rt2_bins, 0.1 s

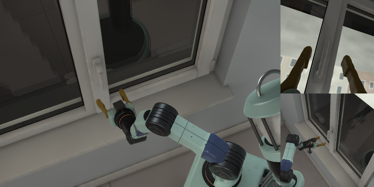R 488 -134 1057, 66 -57 -49, 65 76 0, 70. Camera 115 483 2498, 18 -42 -89, -92 -39 0

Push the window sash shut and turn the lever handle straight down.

1 128 128 128 128 128 128 76
